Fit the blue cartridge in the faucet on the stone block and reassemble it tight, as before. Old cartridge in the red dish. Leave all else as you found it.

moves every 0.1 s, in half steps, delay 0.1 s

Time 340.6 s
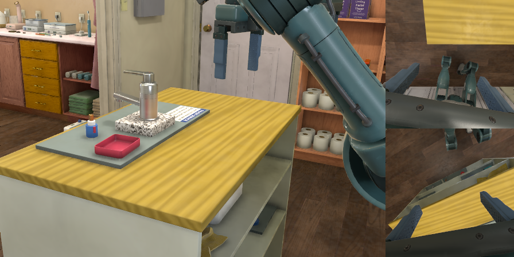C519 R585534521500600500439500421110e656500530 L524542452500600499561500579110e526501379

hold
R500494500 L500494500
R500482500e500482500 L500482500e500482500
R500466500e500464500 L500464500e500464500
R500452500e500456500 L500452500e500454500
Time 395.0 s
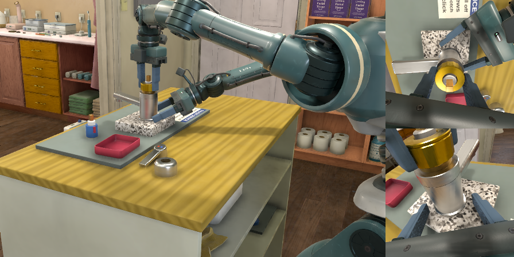C519 R470598562412543482480500598081e589550571 L468577561500600500590500456048e498518493

L497498503500408500500
L499496501501436499500
L499498501501466499500
L497502500499488499500
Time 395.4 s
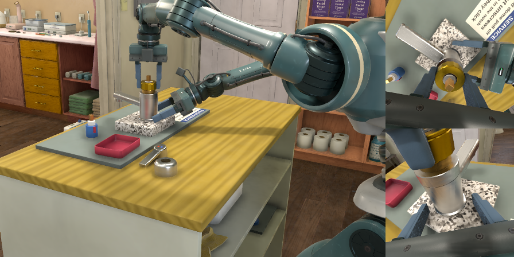C519 R470598562412543482480500598081e589550571 L468576562500600500600500505048e498517493

hold
hold
L497496503
L497488503
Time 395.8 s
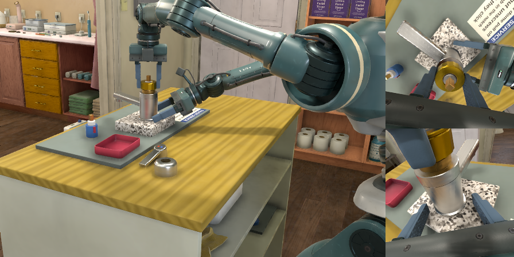C519 R470598562412543482480500598081e589550571 L468576562500600500600500506048e498517494

L499476501
L499464501
L497454500
L500454497500504500500
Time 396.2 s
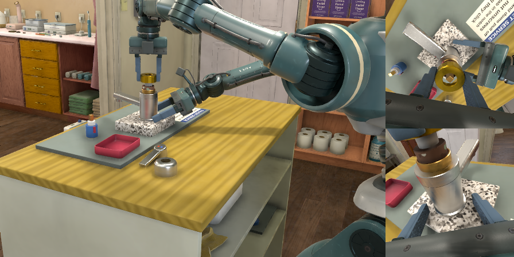C519 R470598562412543482480500598081e589550571 L468568562500600500600500506048e500514494

L511462482500512500500
L522472464500522500500e492466449
L534486443500536500500
L545498425499546499500
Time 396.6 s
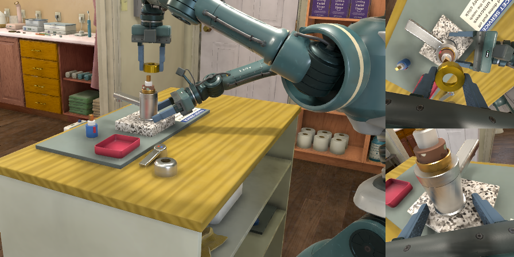C519 R470598562412543482480500598081e589550571 L473562554499600500599501489048e498508483

L550510418499548499500
L550522418499546499500
L548542422499540499500
L547556426499534499500
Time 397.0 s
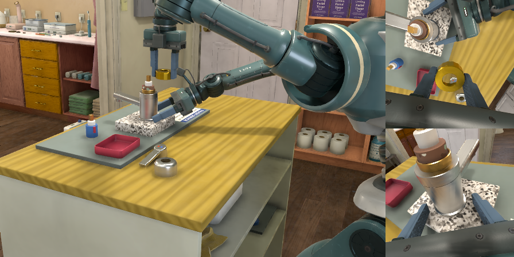C519 R470598562412543482480500598081e589550571 L485566536500600500590500457048e493509462

L545566428499532499500
L542570430500530500500
L544572432499528499500
L544570432499526499500
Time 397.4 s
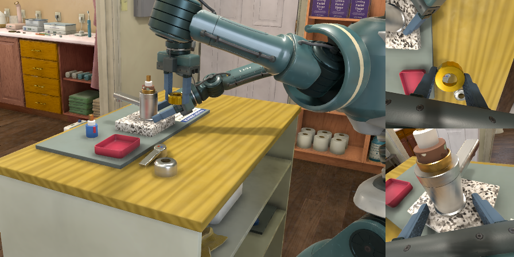C519 R470598562412543482480500598081e589550571 L495581520500600500578500438048e492517446

L541570434499526499500e501562435
L537572440500524500500e505564445
L527576455500518500500
L519574470499512499500
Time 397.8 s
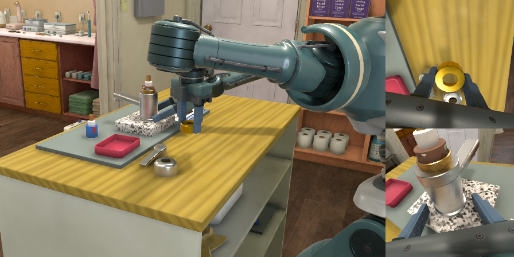C519 R470598562412543482480500598081e589550571 L503596508500600501566501425048e492529434

L508570485499506499500e499528496
L500564494
L497548500500500500500
L497530503
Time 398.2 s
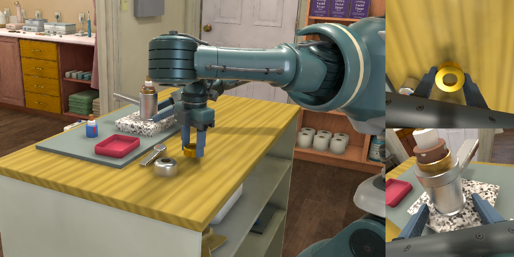C519 R470598562412543482480500598081e589550571 L504609505500600500564500423048e492534435

L499516501
L499510501
hold
hold
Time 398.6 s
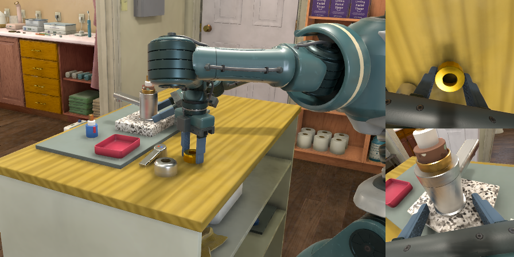C519 R470598562412543482480500598081e589550571 L504611506500600500564500423048e492534435

hold
hold
hold
L499500501
L499498501
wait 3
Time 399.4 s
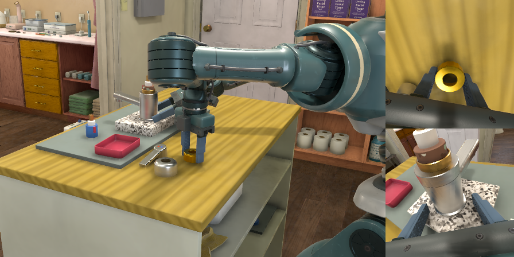C519 R470598562412543482480500598081e589550571 L504611506500600500564500423048e492534435

L497502500500500500514
hold
hold
hold
L499498501
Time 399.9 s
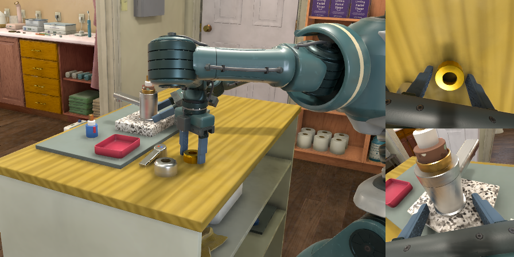C519 R470598562412543482480500598081e589550571 L504611505500600500564500423062e492534435

L499490501
L497474503
L495454507
L488438519499496499497
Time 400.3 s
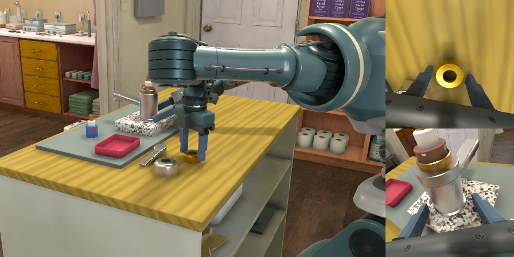C519 R470598562412543482480500598081e589550571 L504606506500600500564500423062e492533434

L478428533499492499500
L469422546500490500500
L460420557500488500496
L457420565499486499493
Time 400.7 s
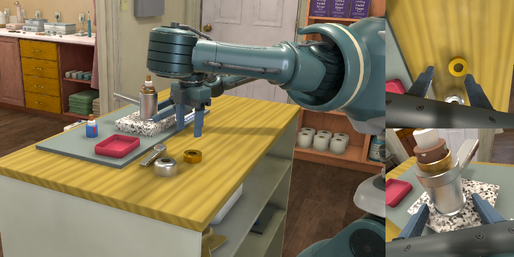C519 R470598562412543482480500598081e589550571 L499590513500600500569500427055e491527441

L455420570500486500500
L454422568500486500496
L454422568500486500500
L453426571500486500497e507458571
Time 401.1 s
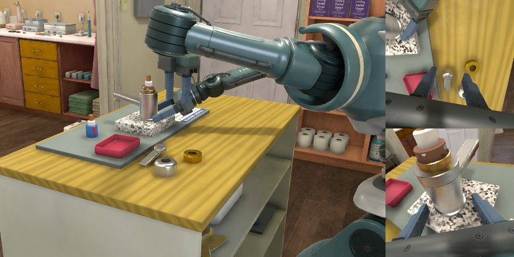C519 R470598562412543482480500598081e589550571 L490572528500600500576500435048e490519456

L450436574500484500500e511460579
L444450579500482500500
L441470584500480500500
L441488584500480500500
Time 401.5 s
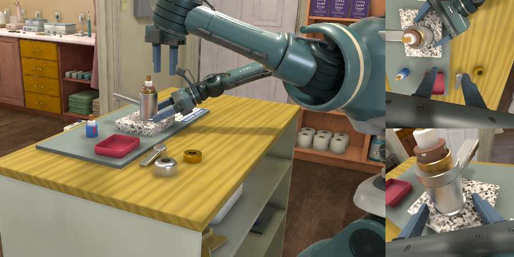C519 R470598562412543482480500598081e589550571 L479559545501600499584499445045e493513475

L446504578500482500500
L454514562501484501500
L468518542501490501500
L480516523501494501500
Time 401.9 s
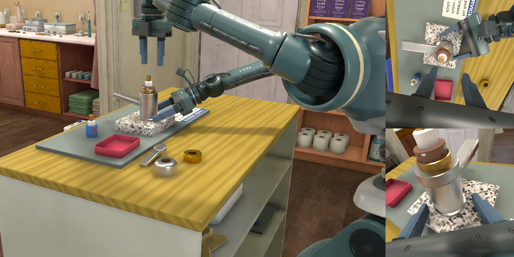C519 R470598562412543482480500598081e589550571 L470558560501600500590499456045e499515493

L490514509
L494510502
hold
hold
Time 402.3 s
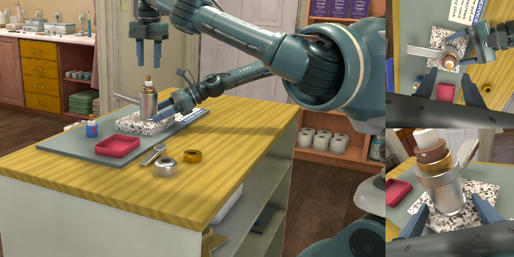C519 R470598562412543482480500598081e589550571 L469560562500600500590500457045e499516494

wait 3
L496504501
hold
hold
L497504503
hold
L497504503499500499488
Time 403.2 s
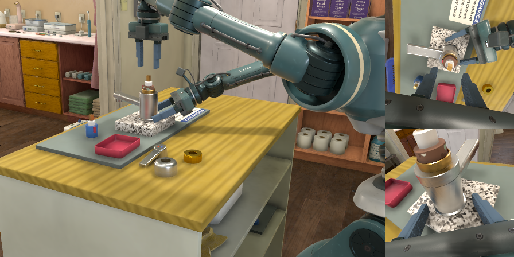C519 R470598562412543482480500598081e589550571 L468561562500600500590500457045e499516494

L499510501
L499520501500500500484
L496530501
L496538501
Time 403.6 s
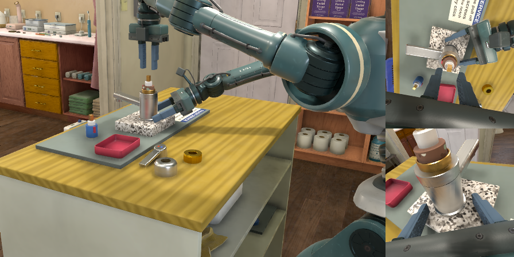C519 R470598562412543482480500598081e589550571 L468563562500600500590500457026e498517494

L496538501
L497532500
L499520501
L499512501
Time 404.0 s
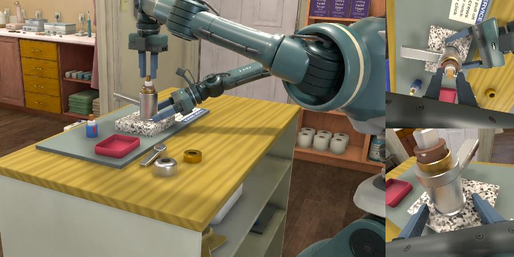C519 R470598562412543482480500598081e589550571 L468570562500600500590500457026e497520493

hold
hold
L497502503500500500474
hold
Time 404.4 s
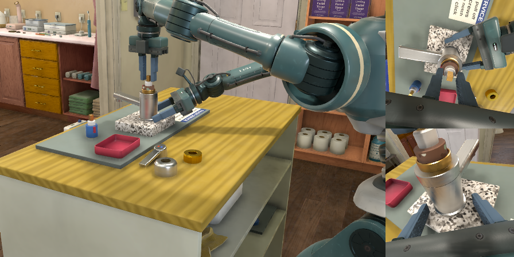C519 R470598562412543482480500598081e589550571 L468571562500600500590500457024e497520493

hold
hold
hold
hold
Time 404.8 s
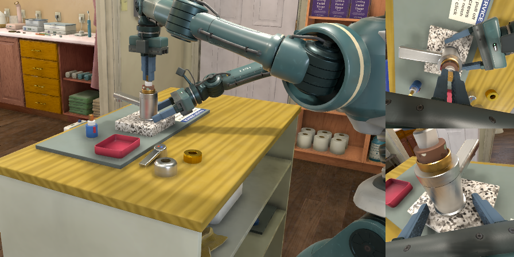C519 R470598562412543482480500598081e589550571 L468570562500600500590500457009e497520493

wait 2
L496500501
L496496501
L496488501
L497478500
L499464501500500500500
L497448500
L496436496
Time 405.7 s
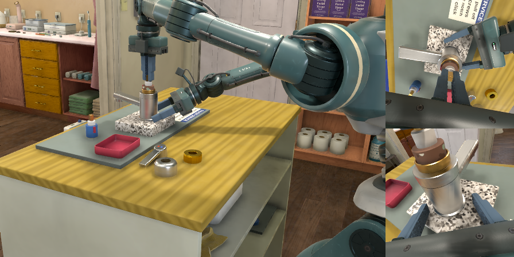C519 R470598562411543482480500598081e589550571 L468569562501600499590499457009e498519494

R506522495 L494438484501502501500
L487462461499506501500
L479486441499508499500
R502524496 L472498418499510499500
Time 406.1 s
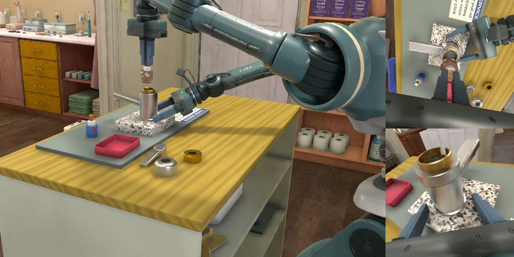C519 R470598562412543482480500598081e589550571 L466557556499600500589501455009e496514487

R502526496 L467508403499512499500
L468526400500514500500
L469540402500514500500e483514406
R503524497 L470554406499512499500
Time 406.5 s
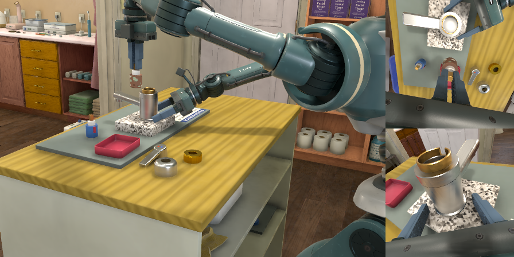C519 R470598562411543482480500598081e589550570 L460560536500600500584501447009e491516466

L471562413499510499500
L475570423497510500500
L478570436500510500500
L483564454500506500500
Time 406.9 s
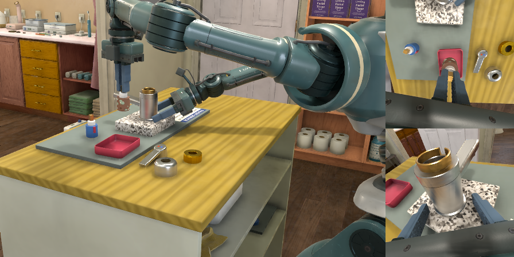C519 R470598562412543482480500598081e589550570 L455574518500600500580500440009e490524450

L488554471
L494538487500502500500
L497526497
hold
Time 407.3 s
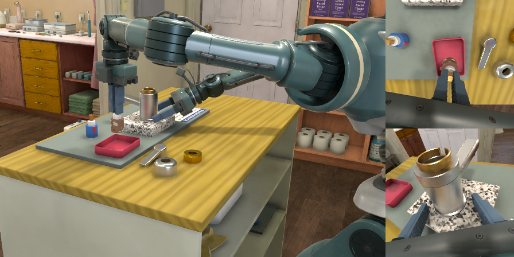C519 R470598562412543482480500598081e589550570 L453583512500600500578500438009e489527447

hold
L497502503
hold
L497504503
L499512501
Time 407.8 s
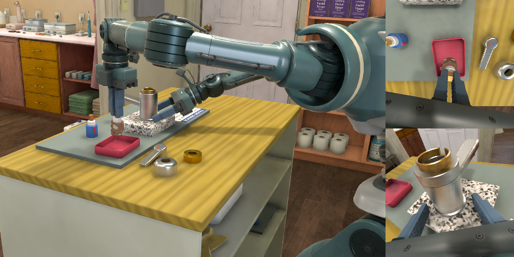C519 R470598562412543482480500598081e589550570 L453584512500600500578500438009e489527447

L499522501
L497534500
L497542500
L499540501
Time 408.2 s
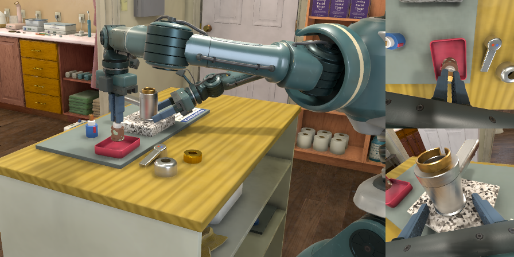C519 R470598562412543482480500598081e589550570 L453591512500600500578500438009e489529447

L499530501
L499518501
L497510503
L497506503
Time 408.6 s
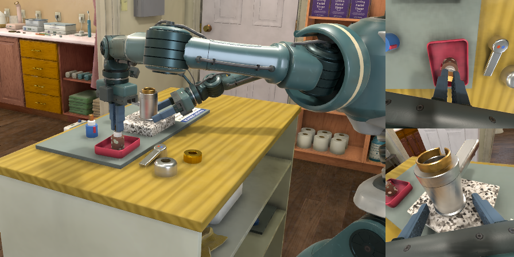C519 R470598562412543482480500598081e589550570 L453595512500600500578500438009e489530447

hold
hold
L497504500
L497506500
hold
L499508501
hold
hold
L497504500
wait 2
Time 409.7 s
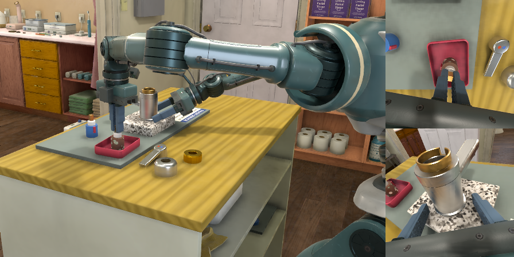C519 R470598562412543482480500598081e589550570 L453595512500600500578500438009e489531447

hold
L497504503500500500523
hold
hold
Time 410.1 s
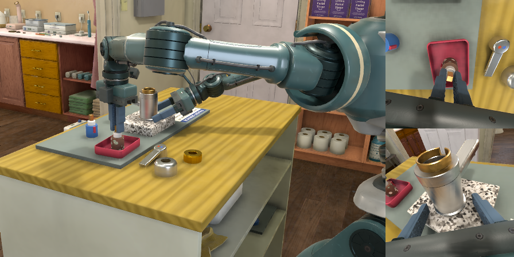C519 R470598562412543482480500598081e589550570 L453595512500600501578500438023e489531447

L499502501
hold
hold
L497500500
L497496500499500499500
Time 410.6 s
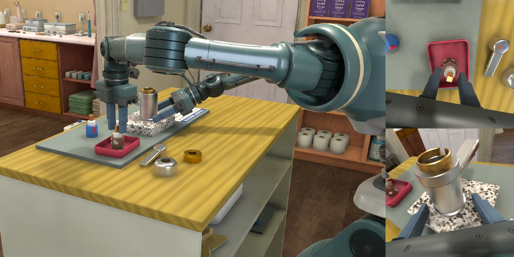C519 R470598562412543482480500598081e589550570 L453595512500600501578500438032e489531447

L499488501
L498474504
L494464508497502503500
L483460517494504505500
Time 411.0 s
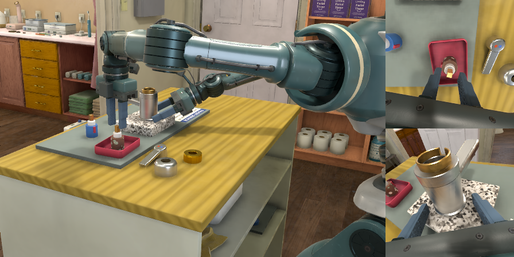C519 R470598562412543482480500598081e589550570 L453589513499600499578500437032e489529448

L473468532488508508505
L457480551482512513500
L447492566478516517505
L439498576476518521500
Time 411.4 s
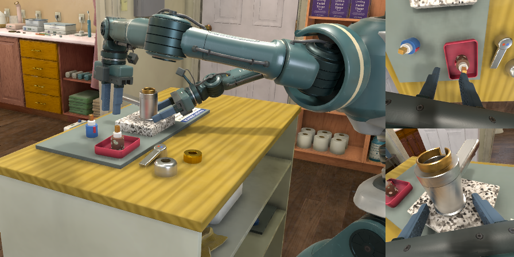C519 R470598562412543482480500598081e589550570 L445584523490599488572499431040e489526465

L438502574477518523503
L445506565480516520500
L456510553486512518500
L470514535492508512500
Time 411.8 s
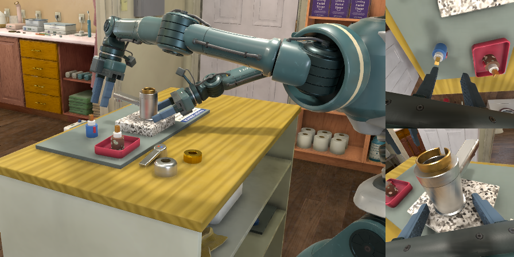C519 R470598562412543482480500598081e589550571 L434584537473594477564499423043e494528490

L482514519495506507500
L490512509
L494510502
hold
